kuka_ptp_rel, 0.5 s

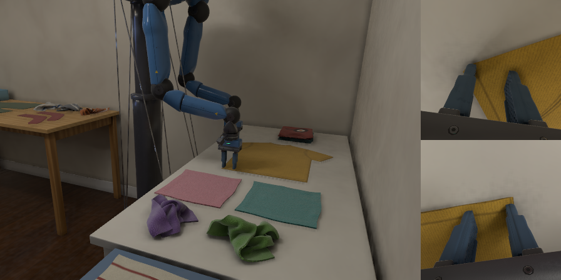R joints -10 -3 81 0 -78 -79, 396 -159 814, 0 0 -100, -100 0 0, 38. L joints -5 -18 95 0 -77 -85, 303 196 815, 0 0 -100, 100 1 0, 38. Torso joints 837. Base. Camera 751 -1348 1287, -34 90 -28, 93 36 2

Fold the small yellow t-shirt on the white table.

R: PTP_REL {A1 0.00, A2 -0.35, A3 0.41, A4 -0.13, A5 0.28, A6 0.04}
R: GRIP(32.9)
L: PTP_REL {A1 0.04, A2 -0.04, A3 0.01, A4 0.05, A5 0.16, A6 -0.05}
L: GRIP(32.5)
